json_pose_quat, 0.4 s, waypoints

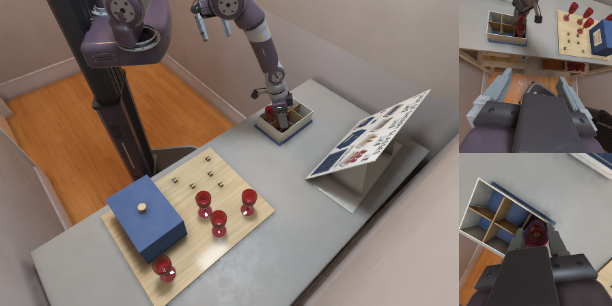R 545 -272 95, 30 -8 -95, -24 -97 1, 46. L 317 9 301, 22 -65 -73, -90 -43 11, 94. Base. Camera 226 -985 845, 9 61 -79, 99 -13 1
{"right": {"position": [0.545, -0.272, 0.095], "rotation": [0.024, 0.980, -0.117, 0.156], "gripper": 0.046}, "left": {"position": [0.317, 0.009, 0.301], "rotation": [0.237, 0.797, -0.479, 0.280], "gripper": 0.094}, "base": [0.000, 0.000, 0.000]}

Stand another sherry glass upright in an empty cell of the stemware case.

{"right": {"position": [0.544, -0.272, 0.093], "rotation": [0.023, 0.981, -0.116, 0.156], "gripper": 0.061}, "left": {"position": [0.317, 0.008, 0.301], "rotation": [0.237, 0.797, -0.480, 0.281]}, "base": [0.000, 0.000, 0.001]}
